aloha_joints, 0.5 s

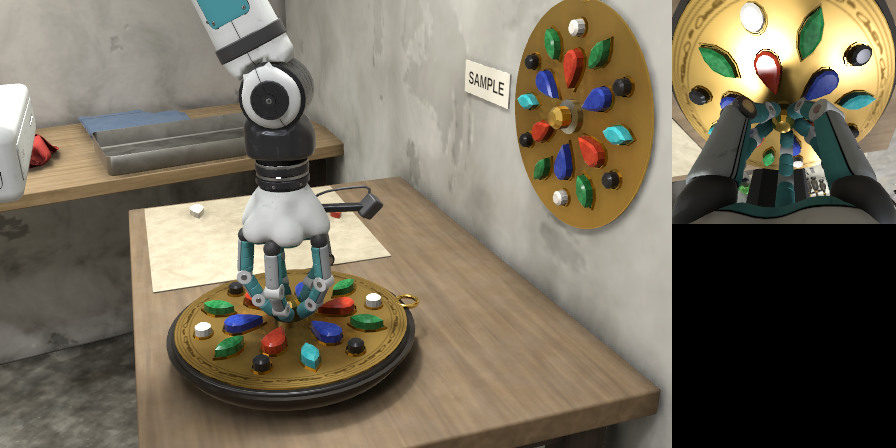R joints 27 32 123 0 25 134, 441 -195 67, 0 0 -100, -95 -32 0, 25, tips 0 -21 147, 18 -5 147, 13 15 147, -9 19 147, -21 -6 148. Torso joints 748. Base. Camera 258 -916 470, 30 88 -38, 94 -33 -3
[0.472, 0.563, 2.146, -0.003, 0.430, 2.344, 0.16, 0.000, -0.021, 0.147, 0.018, -0.005, 0.147, 0.013, 0.015, 0.147, -0.009, 0.019, 0.147, -0.021, -0.006, 0.148, 0.748, 0.000, 0.000, 0.000]

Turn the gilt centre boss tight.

[0.481, 0.497, 2.158, -0.004, 0.485, 2.362, 0.26, 0.000, -0.030, 0.146, 0.028, -0.008, 0.146, 0.018, 0.024, 0.146, -0.018, 0.025, 0.146, -0.029, -0.010, 0.146, 0.748, 0.000, 0.000, 0.000]
